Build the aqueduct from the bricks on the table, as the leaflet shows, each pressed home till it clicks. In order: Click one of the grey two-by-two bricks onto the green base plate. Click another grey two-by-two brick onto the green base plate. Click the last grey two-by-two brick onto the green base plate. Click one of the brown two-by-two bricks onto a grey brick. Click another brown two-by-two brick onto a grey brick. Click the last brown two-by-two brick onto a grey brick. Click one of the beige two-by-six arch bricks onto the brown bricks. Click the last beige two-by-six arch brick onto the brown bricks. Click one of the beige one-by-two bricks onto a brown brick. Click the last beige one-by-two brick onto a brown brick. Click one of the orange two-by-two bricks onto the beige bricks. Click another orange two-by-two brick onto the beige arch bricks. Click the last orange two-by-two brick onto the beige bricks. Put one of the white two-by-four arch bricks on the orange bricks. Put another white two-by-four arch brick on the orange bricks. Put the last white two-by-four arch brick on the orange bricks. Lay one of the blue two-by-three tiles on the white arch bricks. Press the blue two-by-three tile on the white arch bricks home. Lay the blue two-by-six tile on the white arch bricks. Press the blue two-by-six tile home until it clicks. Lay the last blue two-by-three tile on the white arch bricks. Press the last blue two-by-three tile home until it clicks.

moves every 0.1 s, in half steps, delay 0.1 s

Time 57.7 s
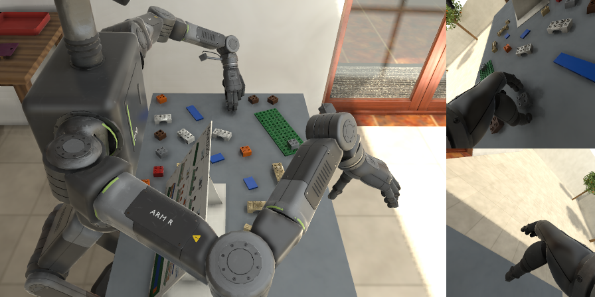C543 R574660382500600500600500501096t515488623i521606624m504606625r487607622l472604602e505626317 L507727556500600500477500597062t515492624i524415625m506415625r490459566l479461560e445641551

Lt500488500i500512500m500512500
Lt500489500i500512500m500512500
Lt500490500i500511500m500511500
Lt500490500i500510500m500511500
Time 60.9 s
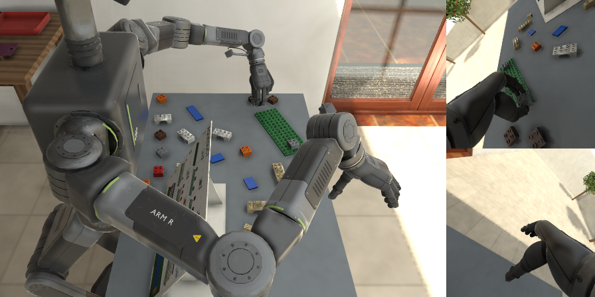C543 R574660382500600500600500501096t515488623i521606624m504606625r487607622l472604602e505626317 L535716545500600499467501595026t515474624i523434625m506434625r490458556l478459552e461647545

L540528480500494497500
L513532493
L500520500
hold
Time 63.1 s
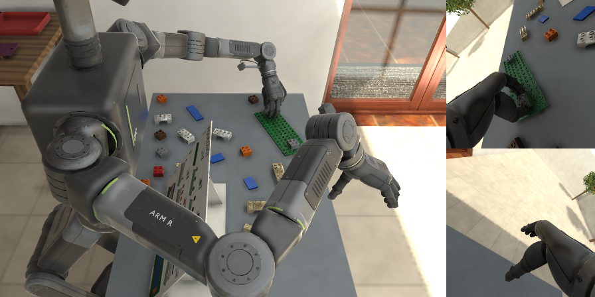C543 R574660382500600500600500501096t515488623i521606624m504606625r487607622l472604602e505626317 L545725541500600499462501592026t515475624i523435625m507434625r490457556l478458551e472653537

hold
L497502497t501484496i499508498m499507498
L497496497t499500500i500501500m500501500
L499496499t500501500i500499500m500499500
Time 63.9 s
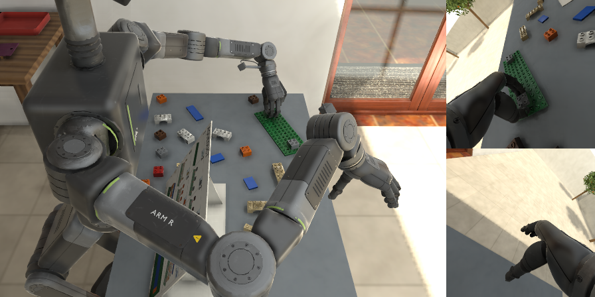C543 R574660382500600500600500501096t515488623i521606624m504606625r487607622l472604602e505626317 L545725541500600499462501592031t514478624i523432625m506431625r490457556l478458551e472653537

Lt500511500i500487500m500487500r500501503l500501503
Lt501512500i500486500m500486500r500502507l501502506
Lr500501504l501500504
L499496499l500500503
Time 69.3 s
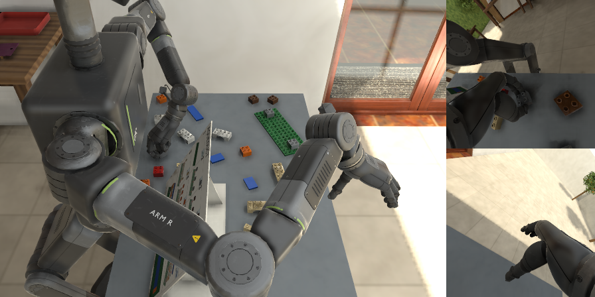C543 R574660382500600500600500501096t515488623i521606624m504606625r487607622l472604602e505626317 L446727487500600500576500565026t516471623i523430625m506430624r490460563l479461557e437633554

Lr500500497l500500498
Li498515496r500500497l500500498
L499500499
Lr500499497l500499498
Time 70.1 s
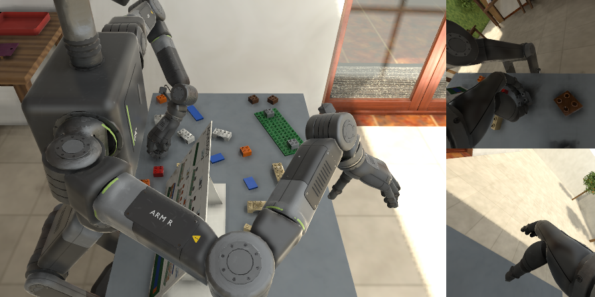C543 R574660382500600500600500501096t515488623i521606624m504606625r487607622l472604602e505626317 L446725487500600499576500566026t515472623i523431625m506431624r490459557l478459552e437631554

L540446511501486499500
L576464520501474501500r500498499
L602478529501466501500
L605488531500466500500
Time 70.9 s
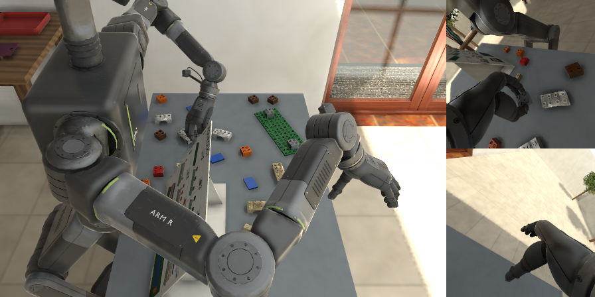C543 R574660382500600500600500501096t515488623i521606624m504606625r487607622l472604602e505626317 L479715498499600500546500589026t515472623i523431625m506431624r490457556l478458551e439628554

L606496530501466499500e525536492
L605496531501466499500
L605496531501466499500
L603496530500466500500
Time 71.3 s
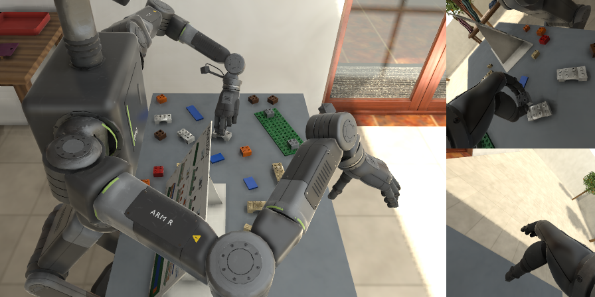C543 R574660382500600500600500501096t515488623i521606624m504606625r487607622l472604602e505626317 L502715505499600500522500597026t515472623i523431625m506431624r490457556l478458551e444636553

L603496530501466499500
L605498531501466499500
L605500531501466499500
L603500530501466499500
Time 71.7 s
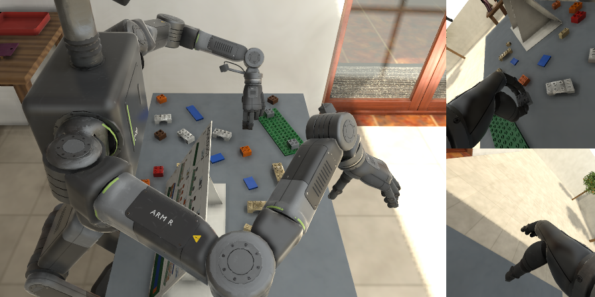C543 R574660382500600500600500501096t515488623i521606624m504606625r487607622l472604602e505626317 L527715513498600499494501600026t515472623i523431625m506431624r490457556l478458551e456648546

L603500530501466499500
L602504529501466499500
L588514526503468500500
L569522521504472499500
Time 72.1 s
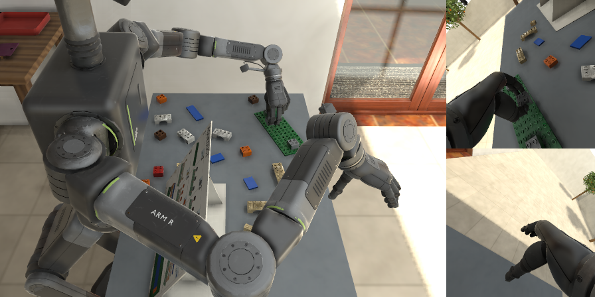C543 R574660382500600500600500501096t515488623i521606624m504606625r487607622l472604602e505626317 L546716519498600498473501596026t515472623i523431625m506431624r490457556l478458551e467653540

L538532513503484497500
L513534504503494497500
L500522500
L496506499501500499500
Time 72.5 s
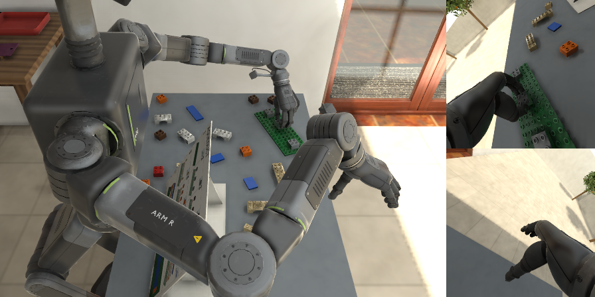C543 R574660382500600500600500501096t515488623i521606624m504606625r487607622l472604602e505626317 L553723521499600499463500593026t515472623i523431625m506431624r490457556l478458551e475656534

hold
hold
hold
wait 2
L497496497e501492504
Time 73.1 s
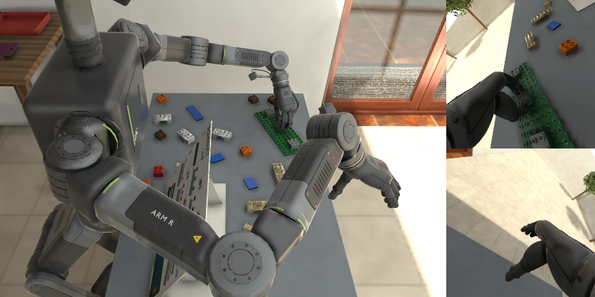C543 R574660382500600500600500501096t515488623i521606624m504606625r487607622l472604602e505626317 L553723521499600500463500593026t515472623i523431625m506431624r490457556l478458551e474656534

hold
hold
hold
hold
hold
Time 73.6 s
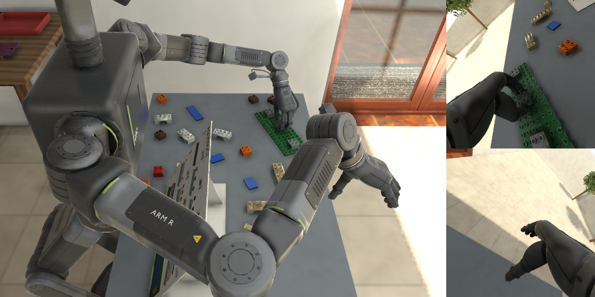C543 R574660382500600500600500501096t515488623i521606624m504606625r487607622l472604602e505626317 L553723521499600500463500593026t515472623i523431625m506431624r490457556l478458551e474655535

hold
L500496492
L501496484499502501500t501473490m500512496
L501496487
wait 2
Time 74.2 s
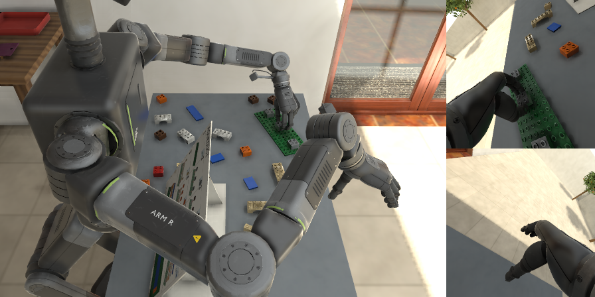C543 R574660382500600500600500501096t515488623i521606624m504606625r487607622l472604602e505626317 L553723519498600499464500593026t514472623i523431625m506431625r490457556l478458551e475656534

hold
hold
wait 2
L497500497501494499500t504473490m499513496
L497502497500490497500
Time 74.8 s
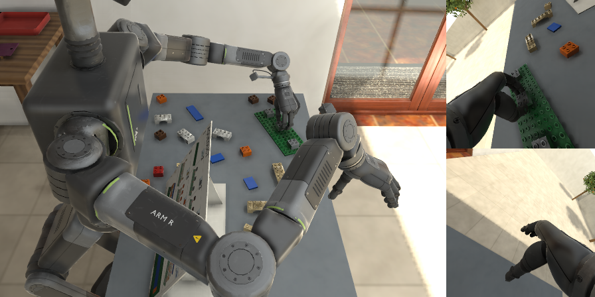C543 R574660382500600500600500501096t515488623i521606624m504606625r487607622l472604602e505626317 L554723519498600499464500593026t514472623i523431625m506430625r490457556l478458551e475656534

L496502499500492497500
L497502497
L499506499
L499510499
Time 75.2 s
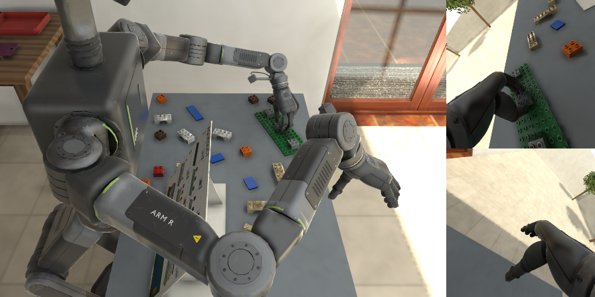C543 R574660382500600500600500501096t515488623i521606624m504606625r487607622l472604602e505626317 L553724519500600499459501591026t515472623i523431625m506431625r490457556l478458551e473656535

L499512499
L497516500
L497516500
hold
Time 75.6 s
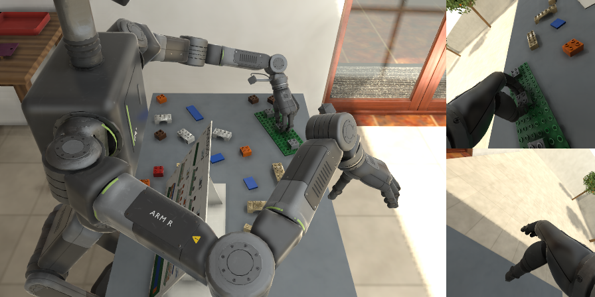C543 R574660382500600500600500501096t515488623i521606624m504606625r487607622l472604602e505626317 L553725519500600499459501591026t514472623i523432625m506431625r490457556l478458551e474657534

hold
L497514500
L497516500
hold
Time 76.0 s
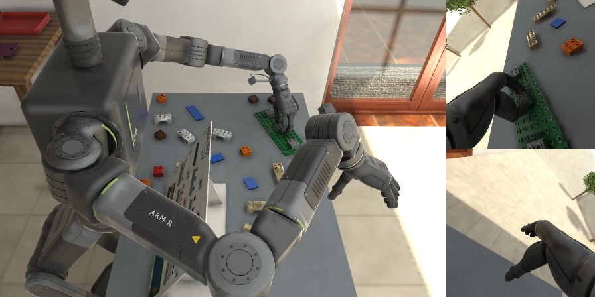C543 R574660382500600500600500501096t515488623i521606624m504606625r487607622l472604602e505626317 L553725519500600499459501591026t514472623i523432625m506431625r490457556l478458551e474657534

L497516500
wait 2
L497506500t502486496i499507498m500507498
L496496499t500499500i500501500m500501500
L497496500t500501500i500499500m500499500
Lt500501500i500498500m500498500
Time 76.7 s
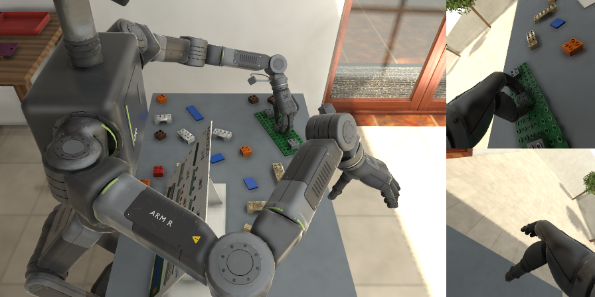C543 R574660382500600500600500501096t515488623i521606624m504606625r487607622l472604602e505626317 L553725519500600499460501591027t514473624i523431625m506430625r490457556l478458551e473657534

Lt500501500i500498500m500498500
L497496497t500502500i500498500m500498500
Lt500510500i500492500m500492500r500502503l500501501
Lt501515500i500487500m500487500r500501503l501503503
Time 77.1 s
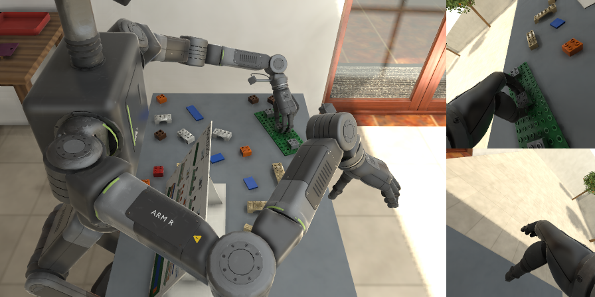C543 R574660382500600500600500501096t515488623i521606624m504606625r487607622l472604602e505626317 L553725519500600499459501591032t514475624i523429625m506428625r490457556l478458551e473657534

Lt501514500i500489500r500502506l501502505
Lr500500504l500501503
L499478499500498500500i500498500r500500502l500500502
L499452499500492500500r500500502l500500502
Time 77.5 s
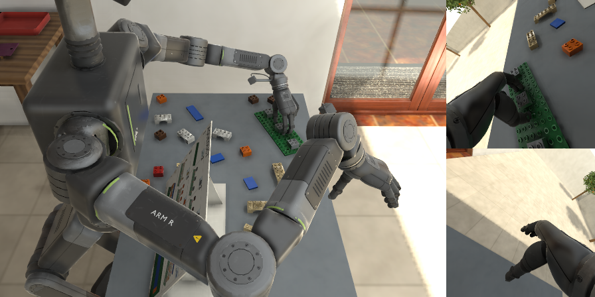C543 R574660382500600500600500501096t515488623i521606624m504606625r487607622l472604602e505626317 L553725519500600499459501591060t515490624i523416625m506415625r490459561l478461556e473657534

L491440514500476500500
L479442535500456500500r500500502l501500502
L469456554500442500500t500500501r500500502l501500502
L464472564500440500500
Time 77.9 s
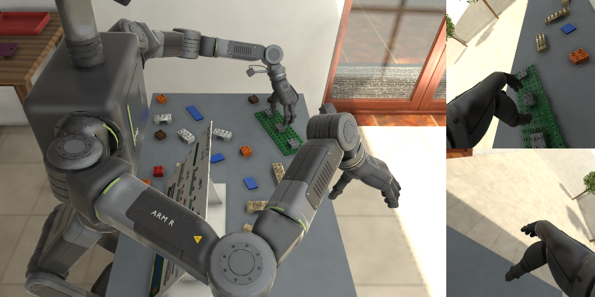C543 R574660382500600500600500501096t515488623i521606624m504606625r487607622l472604602e505626317 L551714524500600499439500580061t515491624i523415625m506415625r490459564l479461558e461649544

L466484568499440499500
L464490569501438499500r500501501
L463492571501438499500
L463494571500440500500
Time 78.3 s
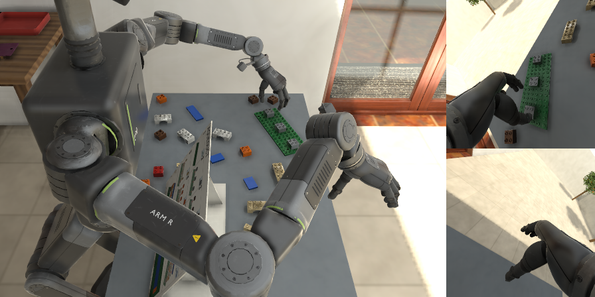C543 R574660382500600500600500501096t515488623i521606624m504606625r487607622l472604602e505626317 L544711537500600499414500550061t515491625i523415625m506415625r490459565l479461559e450642550

L463498571500440500500
L462502569500440500500
L463506568500440500500
L464512566500440500500
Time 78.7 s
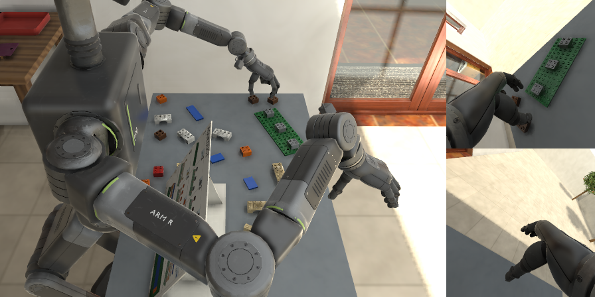C543 R574660382500600500600500501096t515488623i521606624m504606625r487607622l472604602e505626317 L535711555500600500400500502061t515491625i523415625m506415625r490460566l479461559e441628554

L470520555500440500500
L477528542500440500500
L487532527500448500500
L494532511500460500500
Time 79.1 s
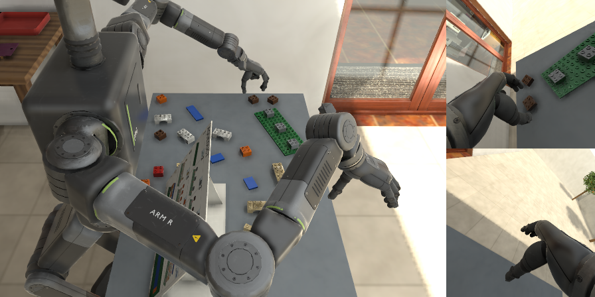C543 R574660382500600500600500501096t515488623i521606624m504606625r487607622l472604602e505626317 L530717565500600499408500461061t515491625i523415625m506415625r490460566l479461559e440628554

L497524503501476501500
L499508499503490500500
hold
hold
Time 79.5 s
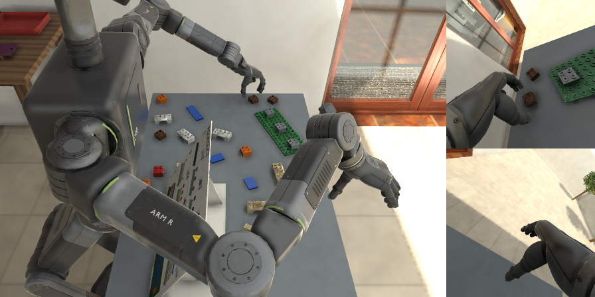C543 R574660382500600500600500501096t515488623i521606624m504606625r487607622l472604602e505626317 L529721567500600500415500448061t515491625i523415625m506415625r490460566l479461559e441632554

L500498500
L506504497
L510510496500498500500
L507518496e513518496
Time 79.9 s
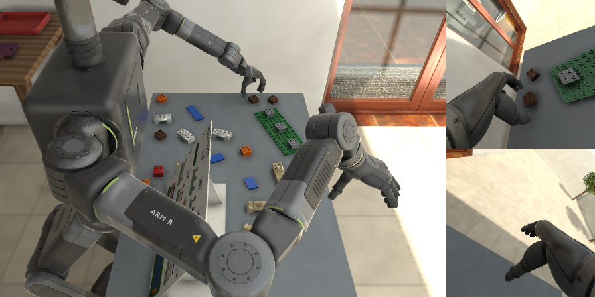C543 R574660382500600500600500501096t515488623i521606624m504606625r487607622l472604602e505626317 L530722566500600500415500447061t515491625i523415625m506415625r490460566l479461559e441634553

L501524499
L499520499
L497516497
hold
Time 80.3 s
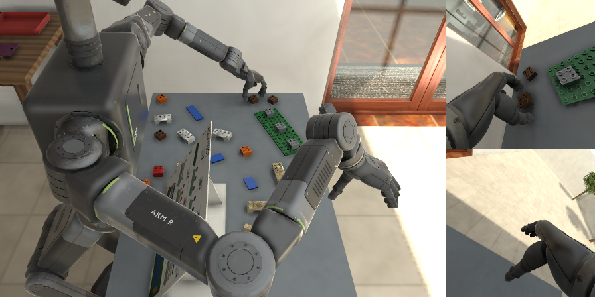C543 R574660382500600500600500501096t515488623i521606624m504606625r487607622l472604602e505626317 L531726566500600500415500447061t515491625i523415625m506415625r490460566l479461559e443636553

hold
hold
Lt500496500i500506500m500505500
Lt500490500i500511500m500511500
Lt500489500i500512500m500512500
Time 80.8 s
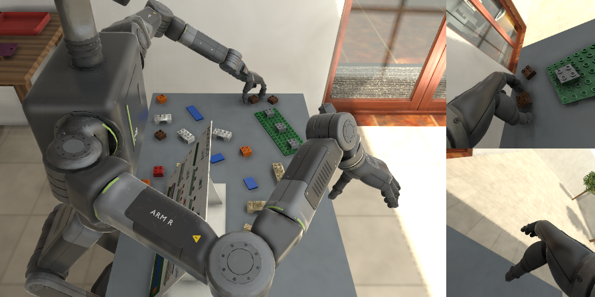C543 R574660382500600500600500501096t515488623i521606624m504606625r487607622l472604602e505626317 L531727566500600500415500447059t515491625i523417625m506416625r490460566l479461559e443637553

Lt500490500i500512500m500512500
Lt500490500i500512500m500512500
Lt500489500i500508500m500511500
Lt500493500i500506500m500505500
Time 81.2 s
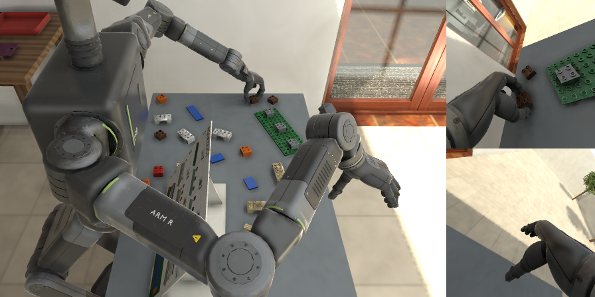C543 R574660382500600500600500501096t515488623i521606624m504606625r487607622l472604602e505626317 L531727566500600500415500447029t515477625i523434626m506433626r490460566l479461559e443637553

Lt501489497i499505498m500504498r500500499l500500499
Lt502477492i499510496m500509495r500500497l500500498
Lt503469488i498514494m499513493l501500497
Li498515495r500500497
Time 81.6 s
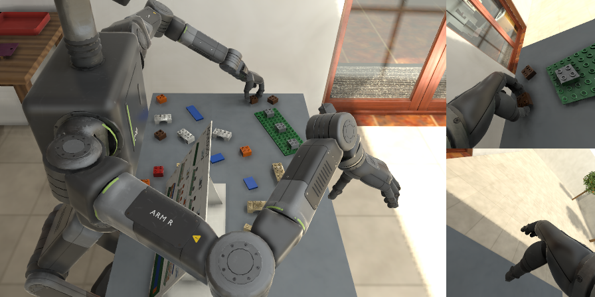C543 R574660382500600500600500501096t515488623i521606624m504606625r487607622l472604602e505626317 L531727566500600500415500447027t515476625i523435625m506434625r490460565l479461558e443637553

Lt503469489i498517495m499516494r500500497l501499497
hold
Lr500500497l500500498
Ll500500498
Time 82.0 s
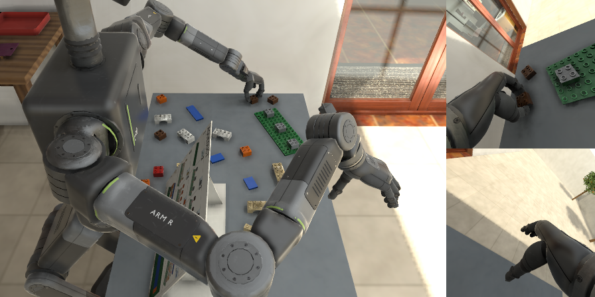C543 R574660382500600500600500501096t515488623i521606624m504606625r487607622l472604602e505626317 L531727566500600500415500447026t516475624i524435625m506434625r490460561l479460555e443637553

Lr500499497l500500498
hold
Ll500499499
Lr499499498l500499499
hold
L499498499
Lr500498499l500499499
L499500499
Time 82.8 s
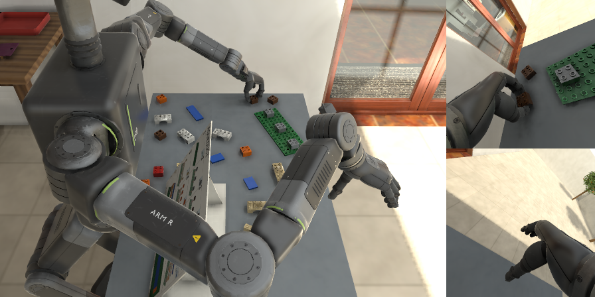C543 R574660382500600500600500501096t515488623i521606624m504606625r487607622l472604602e505626317 L531727566500600500415500447026t516475624i524435625m506434625r490458556l478459551e443637552

hold
L499498499
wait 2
L499472499
L501448493
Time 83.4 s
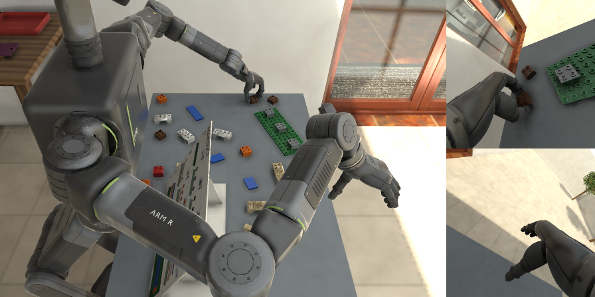C543 R574660382500600500600500501096t515488623i521606624m504606625r487607622l472604602e505626317 L531727566500600500415500447026t516475624i524435625m506434625r490457556l478458551e443637552

L516436473500506500500
L530446445500510500500
L541462425500512500500
L547480417500512500500
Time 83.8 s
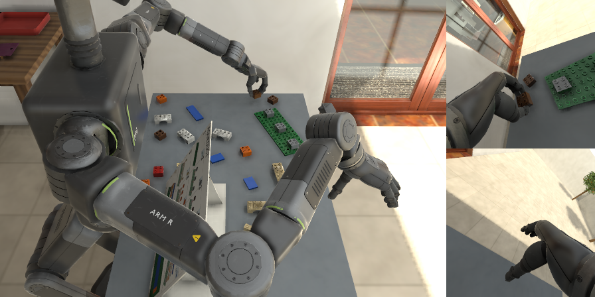C543 R574660382500600500600500501096t515488623i521606624m504606625r487607622l472604602e505626317 L535716559500600500413500451026t516475624i524435625m506434625r490457556l478458551e443634553

L545492418499512499500
L540502429500512497500
L523516455501510499500
L511524477500508500500
